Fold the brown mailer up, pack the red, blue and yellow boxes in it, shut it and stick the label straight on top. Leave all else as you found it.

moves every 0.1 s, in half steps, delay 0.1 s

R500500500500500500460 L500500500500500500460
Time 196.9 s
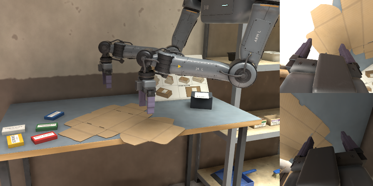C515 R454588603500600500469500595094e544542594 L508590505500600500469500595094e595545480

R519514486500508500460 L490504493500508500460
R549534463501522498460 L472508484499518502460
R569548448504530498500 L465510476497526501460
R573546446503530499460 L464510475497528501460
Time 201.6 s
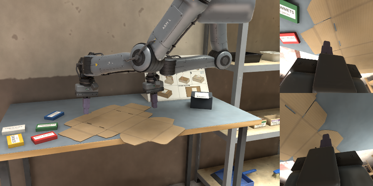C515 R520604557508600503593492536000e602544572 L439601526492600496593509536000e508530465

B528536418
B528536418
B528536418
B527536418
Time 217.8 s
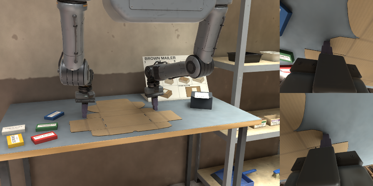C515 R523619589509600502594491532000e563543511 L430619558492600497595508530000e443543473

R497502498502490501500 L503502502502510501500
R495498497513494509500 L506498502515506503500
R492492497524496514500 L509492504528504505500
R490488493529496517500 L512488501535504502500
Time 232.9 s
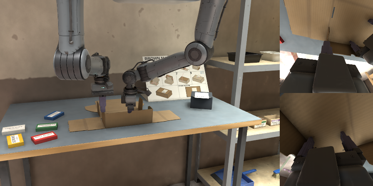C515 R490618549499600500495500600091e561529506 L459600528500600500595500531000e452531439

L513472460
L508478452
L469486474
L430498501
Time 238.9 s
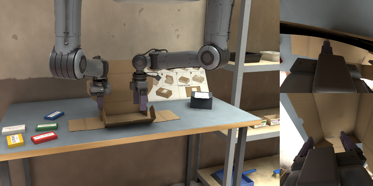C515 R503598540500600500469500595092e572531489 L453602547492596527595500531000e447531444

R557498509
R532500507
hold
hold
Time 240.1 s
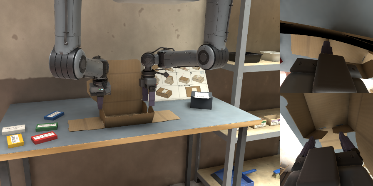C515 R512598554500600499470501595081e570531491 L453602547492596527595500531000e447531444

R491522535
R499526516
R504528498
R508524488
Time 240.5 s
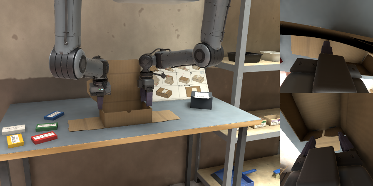C515 R509601561500600500470500595078e568530500 L453602547492596527595500531000e447531444

hold
hold
L498492496
R507522486 L496470492
L475476480500500500500
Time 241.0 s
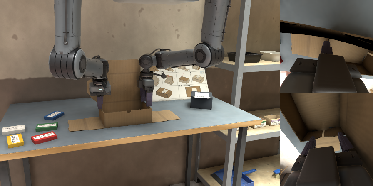C515 R509601561499600500470499595079e569530500 L452601547491596526595500531000e446531444

L445498467
L425514457493502500500
L418522454486504500500
L413526453481504499500
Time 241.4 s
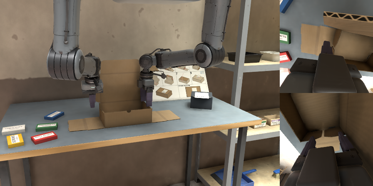C515 R509601561499600501470499595079e569530500 L442599541492597525595500530000e447531438

L415526454480504501500
L419528455480504501500
L427532458481502499500
L445544467481502499500
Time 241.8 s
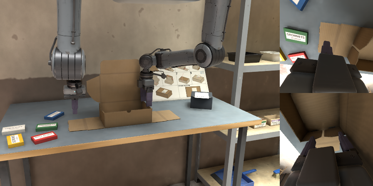C515 R509601561499600501470499595079e569530500 L423604532492599511596505527000e448531440

L461556479484504499500
L477556487488502499500
L490550490493500500500
L497528493
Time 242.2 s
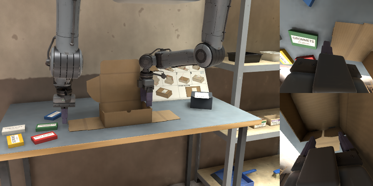C515 R509601561499600501470499595079e569530500 L413615528493600499597507524000e444531447

hold
L502504494
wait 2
L507504497
L513504499
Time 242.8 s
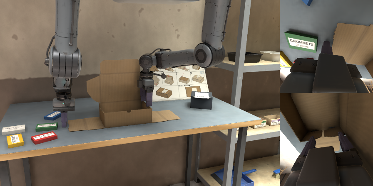C515 R509601561499600501470499595079e569530500 L413619527493600498597507524000e443531448

L519504501
L522504500503502499500
L514498497513502502500
L509492497527502504500
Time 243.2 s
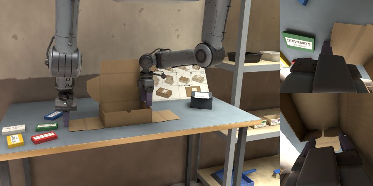C515 R509601561499600501470499595079e569530500 L415618528493600501597507524000e443531448

L508488496534502504500
L509484497533500501500e521494444
L511482498525488495500
L514480497513478492500
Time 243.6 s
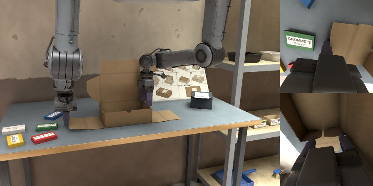C515 R509601561499600501469499595079e569530500 L416615528490597523596503526000e447530436

L517472500497486491500
L522466500484500492514
L525472505478506490500
L532484507477508484534
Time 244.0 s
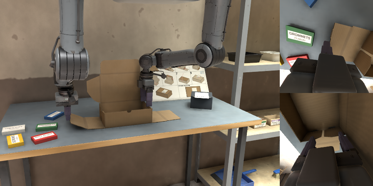C515 R509601561499600501470499595079e570530500 L418609529494598518594500533000e452530436

L547494513482506473500
L558500515485504468500
L551508510491502477500e527500550
L525508502e494502515
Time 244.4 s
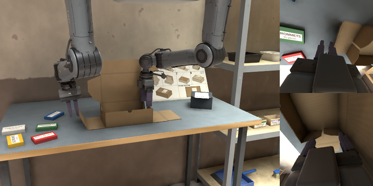C515 R509601561499600502470498595079e570530500 L427607532512599505595487530026e458531450

Le480502501
L503502495501500498500e477500501
L503502495e474500502
Le470500501
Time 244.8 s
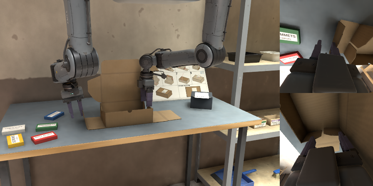C515 R509601561499600502470498595079e570530500 L428607532514599505594485530034e455531452

L508494498502500494516e492500516
L521480502506500477500e535496545
L528476505508500474500e546494558
L521488502505500486500e509496533
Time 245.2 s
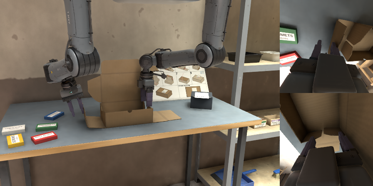C515 R509601561499600502470498595079e570530500 L430604533524597508592475529034e455531456

L507498497501500496500e473500508
Le456500497
Le451500494
Le446500490
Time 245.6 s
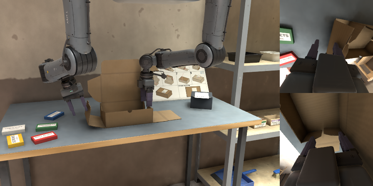C515 R509601561499600502470498595079e570530500 L432603533527596509591472529049e452531459

L499502497e443496488
Le441494487
Le440492486
Le439490487
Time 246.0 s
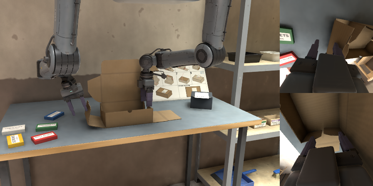C515 R509601561499600502470498595079e570530500 L431603533527596509591472529049e439530457

Le437486489
Le438482492
Le438480495
Le441476498
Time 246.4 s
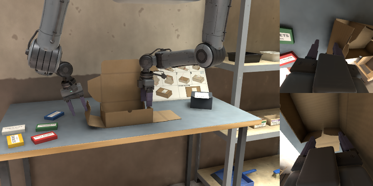C515 R509601561499600502470498595079e570530500 L432603533527596509591472529049e426527454

Le441474501
Le442472504
Le445470506
Le450468510
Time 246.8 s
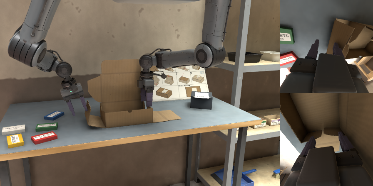C515 R509601561499600502470498595079e570531500 L432603533527596509591472529049e412521454

Le452468513
L510498500502500494511e457470514
L533490508506500480500e477482506
L554486513510500468514
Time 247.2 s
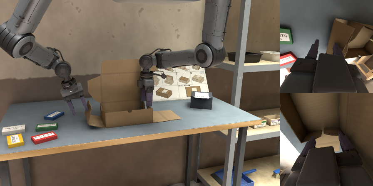C515 R509601561499600502470498595079e570531500 L433603534531595510590468528049e402514457

L565494518512500465500
L568504517509498470494
L562506515505498482500
L548506511503500492500
